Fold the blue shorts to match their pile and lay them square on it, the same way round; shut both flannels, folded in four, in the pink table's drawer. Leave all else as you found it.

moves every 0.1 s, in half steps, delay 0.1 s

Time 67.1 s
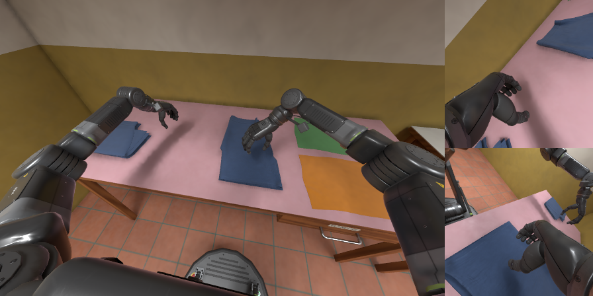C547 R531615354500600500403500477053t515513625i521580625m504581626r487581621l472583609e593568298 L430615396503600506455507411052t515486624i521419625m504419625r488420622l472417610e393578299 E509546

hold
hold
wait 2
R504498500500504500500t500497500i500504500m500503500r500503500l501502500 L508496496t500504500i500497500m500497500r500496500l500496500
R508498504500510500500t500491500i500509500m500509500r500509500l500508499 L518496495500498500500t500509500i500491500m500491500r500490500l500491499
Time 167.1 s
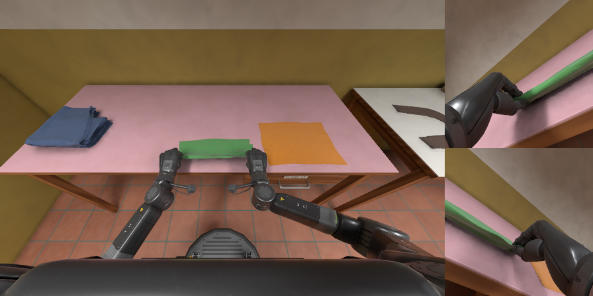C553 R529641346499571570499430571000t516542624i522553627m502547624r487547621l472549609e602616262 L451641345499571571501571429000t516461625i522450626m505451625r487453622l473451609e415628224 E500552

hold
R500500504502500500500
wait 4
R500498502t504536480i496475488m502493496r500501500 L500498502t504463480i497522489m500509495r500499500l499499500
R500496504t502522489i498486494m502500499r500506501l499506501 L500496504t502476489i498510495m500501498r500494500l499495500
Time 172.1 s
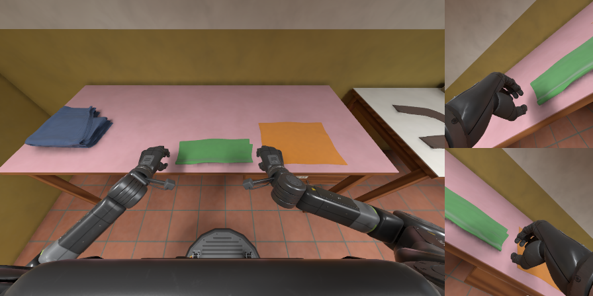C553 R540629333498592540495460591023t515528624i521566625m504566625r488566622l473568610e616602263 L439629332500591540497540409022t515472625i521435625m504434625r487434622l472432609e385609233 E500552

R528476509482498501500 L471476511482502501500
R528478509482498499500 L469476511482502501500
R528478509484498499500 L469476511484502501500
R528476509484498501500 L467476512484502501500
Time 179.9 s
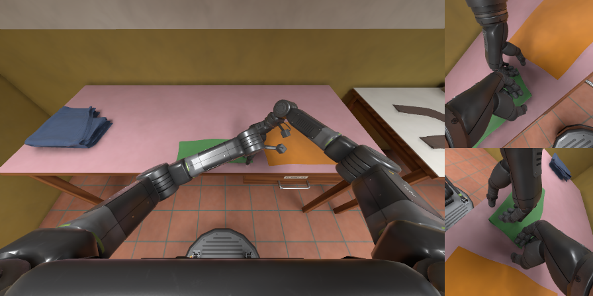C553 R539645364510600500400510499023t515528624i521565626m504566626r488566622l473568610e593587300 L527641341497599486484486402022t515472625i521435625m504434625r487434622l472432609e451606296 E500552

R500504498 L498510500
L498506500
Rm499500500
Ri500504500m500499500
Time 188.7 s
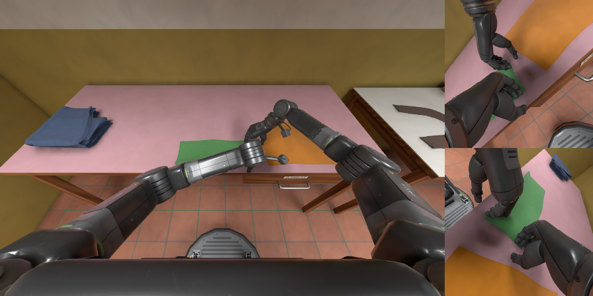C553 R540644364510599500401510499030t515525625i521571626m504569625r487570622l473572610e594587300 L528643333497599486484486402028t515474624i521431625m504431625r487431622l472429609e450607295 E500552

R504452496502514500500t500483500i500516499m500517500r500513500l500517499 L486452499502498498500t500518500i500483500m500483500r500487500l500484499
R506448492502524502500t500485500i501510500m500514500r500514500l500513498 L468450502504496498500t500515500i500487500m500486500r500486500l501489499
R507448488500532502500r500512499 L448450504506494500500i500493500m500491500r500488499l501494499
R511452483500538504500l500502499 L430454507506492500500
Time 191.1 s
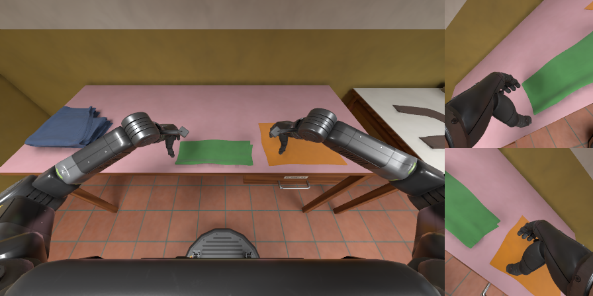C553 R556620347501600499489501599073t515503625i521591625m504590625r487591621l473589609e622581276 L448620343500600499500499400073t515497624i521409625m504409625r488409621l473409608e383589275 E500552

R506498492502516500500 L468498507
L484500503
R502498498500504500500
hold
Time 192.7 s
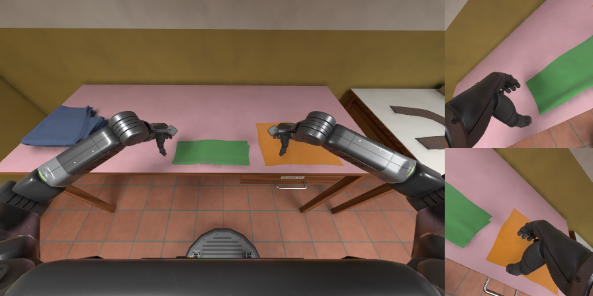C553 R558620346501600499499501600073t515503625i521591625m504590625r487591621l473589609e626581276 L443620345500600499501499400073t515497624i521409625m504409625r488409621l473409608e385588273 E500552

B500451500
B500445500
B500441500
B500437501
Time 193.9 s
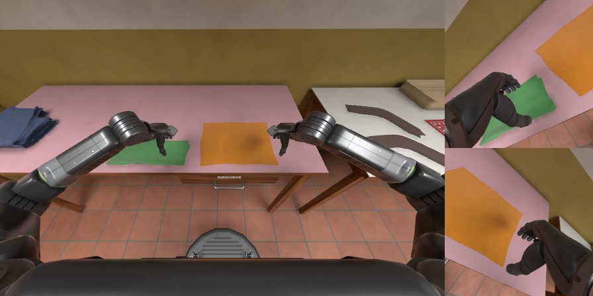C553 R557621346500600499499501600073t515503625i521591625m504590625r487591621l473589609e620581276 L442620344500600500501500400073t515497624i521409625m504409625r488409621l473409608e380588272 E500552

B500469500
B500477500
B500486500
hold
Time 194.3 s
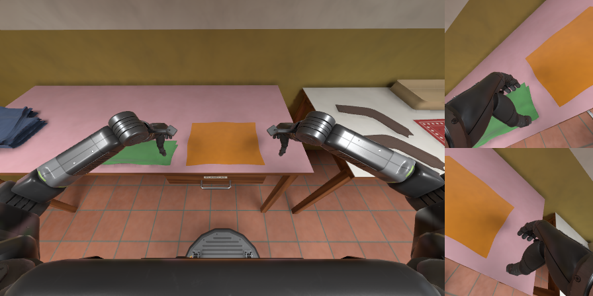C553 R556621346500600499499501600073t515503625i521591625m504590625r487591621l473589609e620581276 L441620344500600499501499400073t515497624i521409625m504409625r488409621l473409608e379588272 E500552

hold
L496500500 B500500500
R494498504 L506500504
R490500510 L518498509
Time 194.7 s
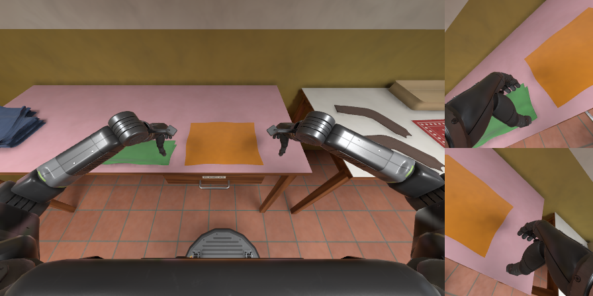C553 R557620346501600499499501600073t515503625i521591625m504590625r487591621l473589609e622582277 L443620345500600499501499400073t515497624i521409625m504409625r488409621l473409608e382588273 E500552

R481502519 L527500519
R471504527 L529504527
R464508534 L532510533
R460510536 L534512534
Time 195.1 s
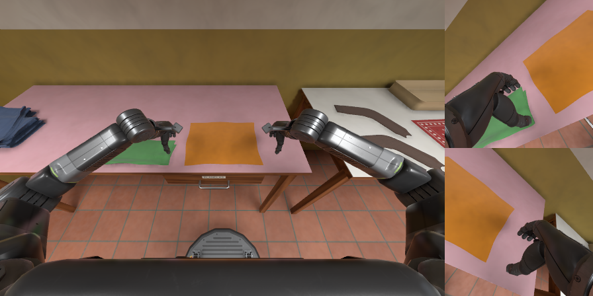C553 R551622351501600499499501600073t515503625i521591625m504590625r487591621l473589609e615585282 L448621350500600499501499400073t515497624i521409625m504409625r488409621l473409608e387591278 E500552

R460514536 L536514534
R464516536 L534516532
R468518536 L532518533
R470520533 L527522531502500500500
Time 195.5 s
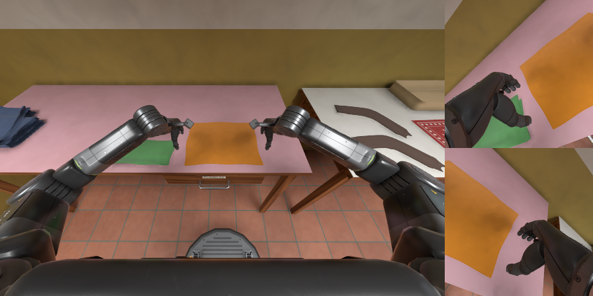C553 R544625357501600499499501600073t515503625i521591625m504590625r487591621l473589609e607588289 L453625357500600499501499400073t515497624i521409625m504409625r488409621l473409608e394594284 E500552

R473522531 L523524529
R475522531 L521524527
R481524531 L517524527
R483526531 L515528527
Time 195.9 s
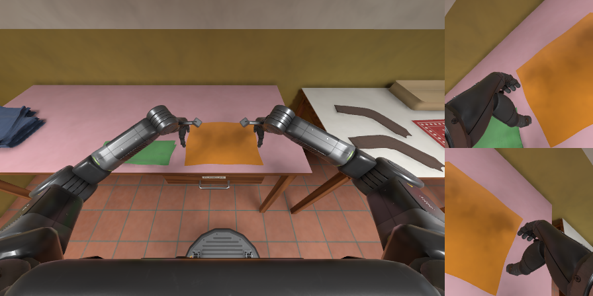C553 R538630364501600499499501600073t515503625i521591625m504590625r487591621l473589609e601591293 L458630363500600500501500400073t515497624i521409625m504409625r488409621l473409608e400596287 E500552

R485532529 L513532525
R487536529 L511536524
R491536524 L507536520
R493534520 L505534516
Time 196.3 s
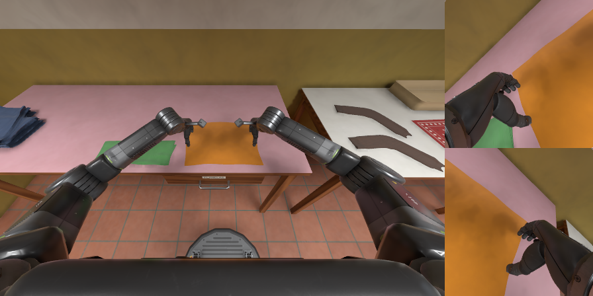C553 R535637370501600499499501600073t515503625i521591625m504590625r487591621l473589609e595593295 L460637369500600499501499400073t515497624i521409625m504409625r488409621l473409608e404598289 E500552

R495526514 L503526512
R498518508e494500504 L502518508
R498508504 L502508504
R500502500
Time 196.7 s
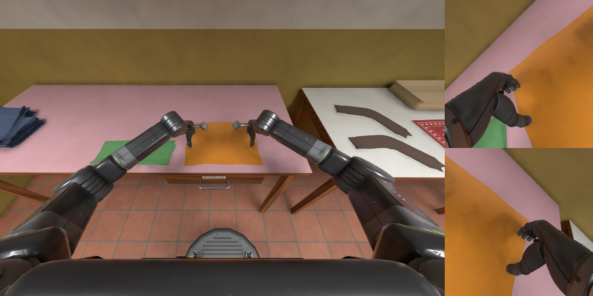C553 R534642373501600499499501600073t515503625i521591625m504590625r487591621l473589609e593594296 L460642371500600500501500400073t515497624i521409625m504409625r488409621l473409608e406600289 E500552

L500498498
hold
hold
R500502498 L500502498
R500508500 L500508500
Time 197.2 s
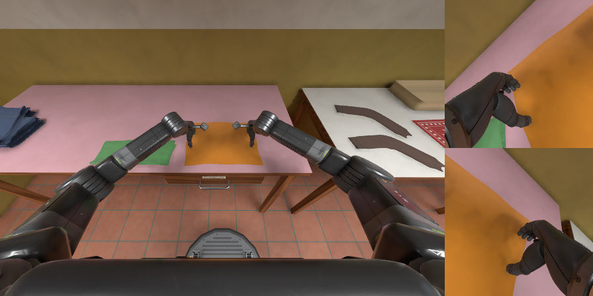C553 R534642373501600499499501600073t515503625i521591625m504590625r487591621l473589609e593594296 L461642371500600500501500400073t515497624i521409625m504409625r488409621l473409608e406600289 E500552

R500514500 L500514500
R500516500 L500516500
R500518498 L500516498
R500516498 L500516498
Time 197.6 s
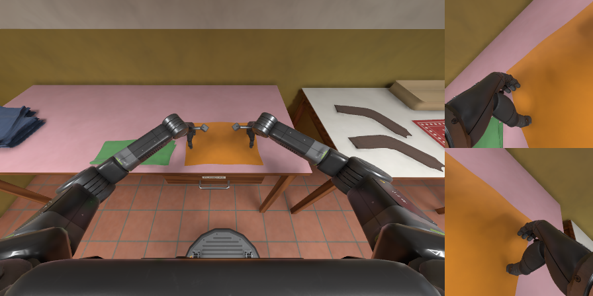C553 R534645373501600499499501600073t515503625i521591625m504590625r487591621l473589609e593595295 L461645372500600500501500400072t515497624i521409625m504410625r488409621l473409608e407601289 E500552

R500514498 L500516498
R500514498 L500512498
R500512498
R502510498m500501501 L500510498m500498501
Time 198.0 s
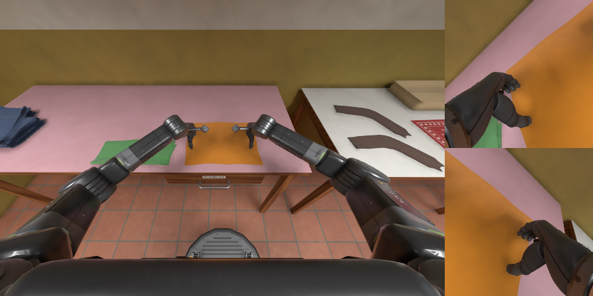C553 R534646374501600500499500600074t514502624i521591625m504590625r487591621l473589609e592596296 L461646373500600501501501400073t515497624i521409625m504410625r488409621l473409608e407601290 E500552

Rt501501500
R502508498i500499500m501501501 L500508496
hold
Rm501502501
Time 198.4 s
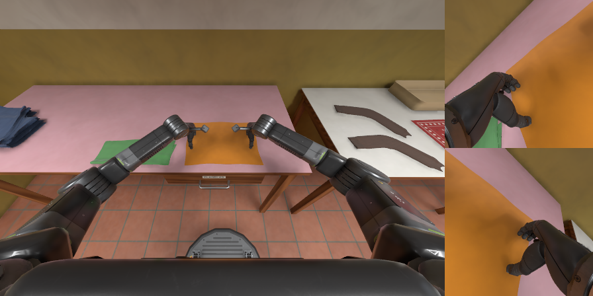C553 R534646374501600500499500600073t514502624i521591625m504590625r487591621l473589609e592596296 L461646373500600501501501400072t515497624i521409625m504410625r488409621l473409608e407601289 E500552

Rt501501500 Lm501498501
Rt501502500 Lm501497501
hold
L500508498
hold
Rt501504500i500497500m500498501r500497500l500499500 Lt500497500i500503500m500502501r500503500l500505501
Rt500510500i500492500m500492500r500491500l500493500 Lt500492500i500509500m500508500r500509500l500511501
Rt500513500i500488500m500488500r500488500l499491500 Lt500488500i500513500m500512500r500512500l500513501
Rt500513500i500488500m500488500r500488500l499492499 Lt500488500i500512500m500512500r500512500l500504500
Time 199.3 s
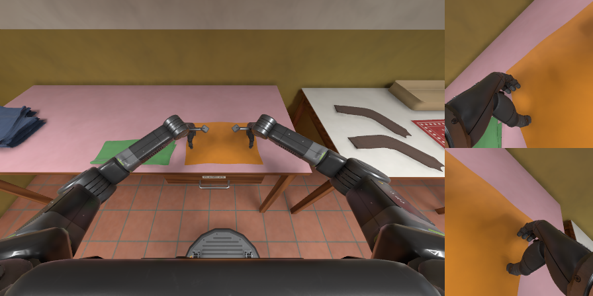C553 R534646374501600501499499600064t515507624i521585625m504586625r487585621l473583610e592596296 L461646373500600501501501400064t515494624i521415625m504413625r488415621l473418609e407601289 E500552

R502508498t500502500i500499500m500500501r500495500l499499499 Lt501489500i500505500m500510500r500505500l500503500
R502506498498500500500t501515498i500493499m500497499r500496500l500498500 L498508498t501496500i500504500m500505500r500504500
Rt502529494i500485498m500493499r500497500l500497500 Lt500497500m500504500
Rt504538489i499479496m500489498r500497500 L498506498t500496500
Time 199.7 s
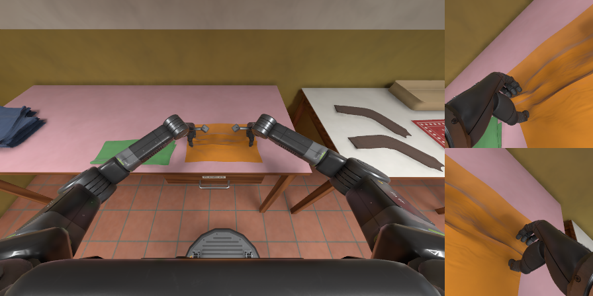C553 R534646374500600500499500600043t515520623i521576625m504579624r487576621l472578609e592596296 L461646373500600500501500400046t515485624i521424625m504424625r488424621l473423610e407601290 E500552

R502506498t503528490i499482496m500489498r500494500l500494500
R502506496t501510498i500490498m500492500r500491500l500491500 Lt501492499i500504500m500501500r500505500l500505500
Rt499495504i500497500r500491500l500491500 Lt502480496i500511498m500505499r500506500l500506500
R502506496t498491505i500498501r500492500l500493500 Lt502473493i500515497m500508498r500506500l500506500
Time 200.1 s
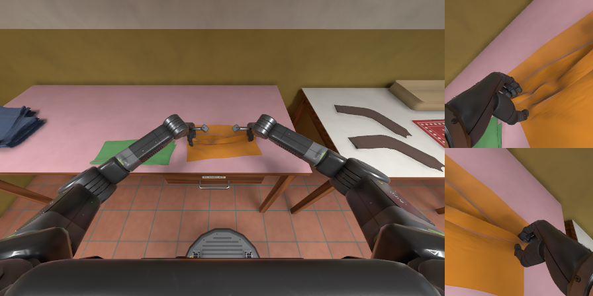C553 R534646374500600500499500600002t518546618i520560623m504565623r487567622l472568609e592596295 L461646372500600500501500400032t515476623i521430625m504427625r488429622l473427610e407601289 E500552

Rt498491504i500499501m500499501r500494500l500494500 L498506496t501484496i500510498m500507499r500505500l500505500
Rt499492503i500501501r500495500 L498506496t500498500i500504500m500504500r500506500l500506500
Rt499494502i501503501l500497500 Lt499506503i500500501m500502501r500506500l500506500
R502508496t500495502 L500506496t499508503i500499501r500505500
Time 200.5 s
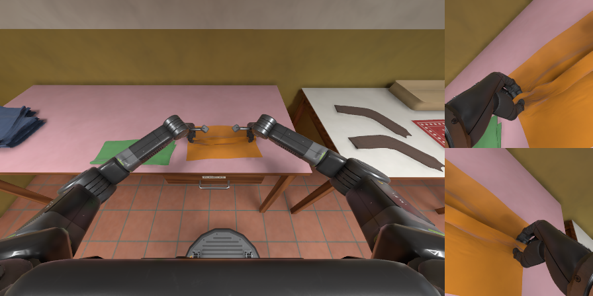C553 R534646374500600500499500600009t516537622i520559623m504564624r487560622l472562609e592596295 L461646372500600501501501400009t516462620i521439623m504435623r488435622l473433610e407601289 E500552

Rt500495502i500503502 Lt499507502i500498501m500501501r500504500l500503500
R502508496498500500500t500494502i500503502m500501502 Ll500503500
Rr500499500l501499500 Lt500504501i500498501m500500501
Rm500500501 Lt500504501
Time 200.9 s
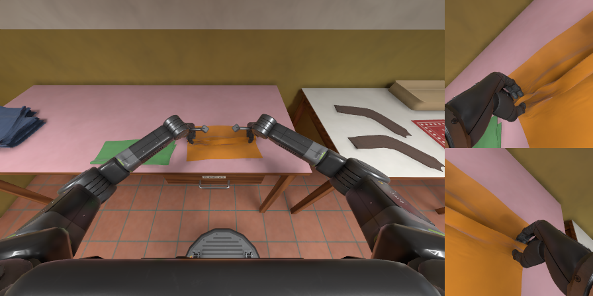C553 R534646374500600500499500600013t516533623i521560625m504564625r487559622l473561609e592596296 L461646373500600501501501400016t515469623i521439624m504436624r488440622l472438610e407601289 E500552

Ri500502501r500498500l500498500 Lt500504501i500497501m500499501
R502508496
Lt500504501
hold
Rm500499500
hold
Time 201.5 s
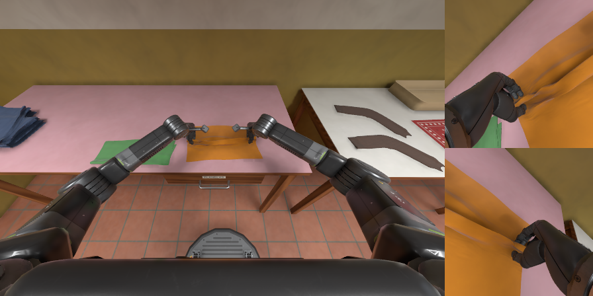C553 R534646374500600500499500600014t516533624i521560625m504563625r487557621l472559609e592596296 L461646373500600501501501400018t515471623i521438624m504436624r488440622l472438610e407601289 E500552

hold
Rt500506499i500498500m500498500 Lt501495499i500502500m500501500
Rt501519494i500491497m500494499 Lt502483495i500508498m500504499
Rt503530487i500485494m500491497 Lt503471489i499514495m500508498
Rt504528485i499485493m500491496r500498500l500498500 Lt503473488i499515495m500509498r500502500l500501500
Rt504526486i499485493m500492497 Lt503479490i499513495m500507498r500503500l500502500
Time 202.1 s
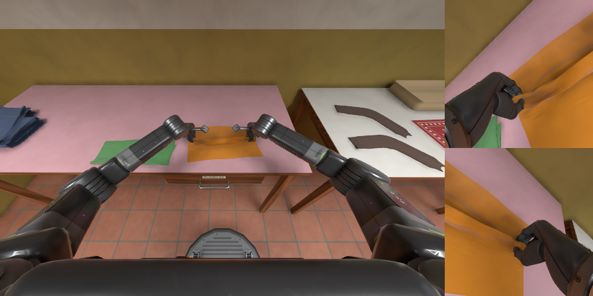C553 R534646374500600500499500600000t515544621i521556624m504557623r487557622l472559609e592596295 L461646373500600501501501400000t516457620i520443623m504442623r488440622l472439610e407601289 E500552

Ri499484493r500498500 Lt503479489i500515494m500506498r500504500l500503500
Ri500483493r500498500l500498500 L498508496t503478489i500516494m500506498r500503500l500504500
Rt504525487i499482493m501493498r500498500 Lt503477489i500517494m501507498r500503500
Rr500498500l501498500 Li499518494l500503500
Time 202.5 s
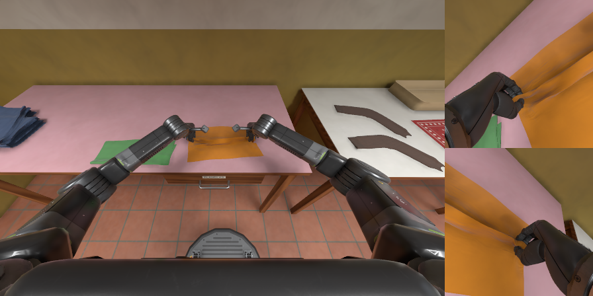C553 R534646374500600500499500600000t516545621i522556624m504556623r487554622l472556609e592596295 L461646373500600501501501400000t516457620i521443624m504444623r488445622l472443610e407601289 E500552

Rt504525486m501492497r500498500 Lt503476488i499519493m500507498r500502500
R502510498t504526486i498481492r500498500l500498500 L498510498498500500500t503475487i499520492m500508497r500503500l500503500
Lt504474486m500508497
Rm500492497 L496508498t504473486i501520492m501508497r500502500
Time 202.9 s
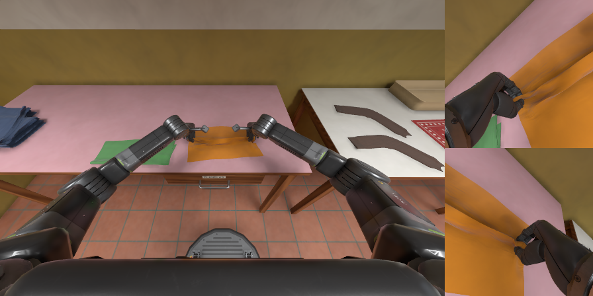C553 R533646374500600500499500600000t514545621i518556625m504555624r487552622l472554609e592596296 L461646373501600501501501400000t515458621i517443625m504446624r488448622l472446610e407601289 E500552

R504508498i501480492 Ll500501500
Rt506527485r500499500l500499500 Li502521491m500508496r500501500l500501500
Ri500480491m501492496 Lt505472485m500509496r500502500l500502500
Rt504528484m501492496r500499500l500499500 L498510496i500521491
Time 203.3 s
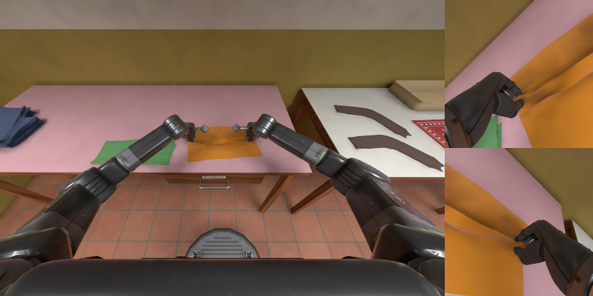C553 R534646374500600500499500600000t516545621i524555625m504554624r487551622l472553609e592596296 L461646373500600501501501400000t517457621i522444625m504446624r488450622l472448610e407601289 E500552

Rt503528485r500499500 Lt503472485
Li497521491
Lt503471485
Ri496481491l501499500 Li497522491m500509496r500501500
Ri496480491m501492496 Ll501501500
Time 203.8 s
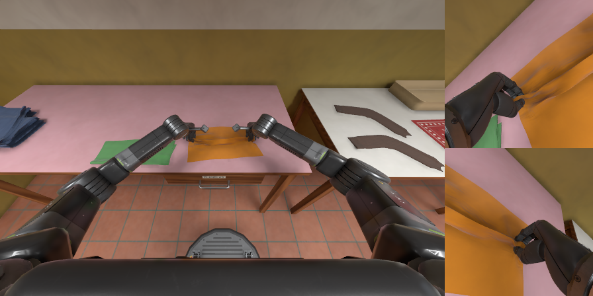C553 R534646374500600500499500600000t516545622i524555625m504554624r487550622l472553609e592596296 L461646373501600501501501400000t516457622i521444626m504446625r488450622l472449610e407601289 E500552

R502508498t504528484 L498510498i498523490m501510495
R504504498r500499500 L500504498t504470484r500501500l500502500
R506496498500500498500 L500498496
R506486498 L498488498500500502500
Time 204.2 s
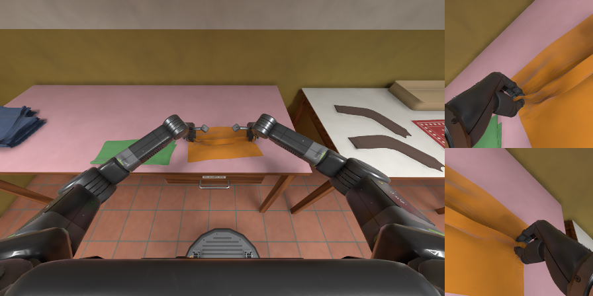C553 R534646374500600500499500600000t515546622i520556626m504554624r487550622l473552609e592596295 L461645372501600500501500400000t515457622i521444626m504446625r488452622l472450610e407601289 E500552

R504474498502500500500i500478490 L496476498i498523489m500511495r500501500
R502462498504500500500 L498464498504500500500
R502456496 L500458498i498524489
R502456498504500500500 L500458498504500500500t504470483
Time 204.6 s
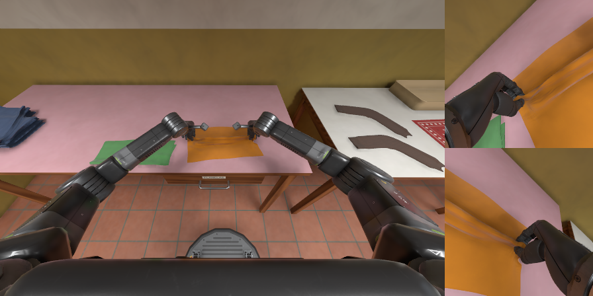C553 R534639373500600502499498600000t515546622i520556626m504554624r487549622l473552609e594594295 L461640372500600502501502400000t515457622i522444626m503447625r488453622l472451610e406600289 E500552

R502460500504500500500 L500458500
R502462500504500498500 L500460502504500500500
R500460500506500500500 L500460502506500500500
R500460500512500499500 L500460502510500502500
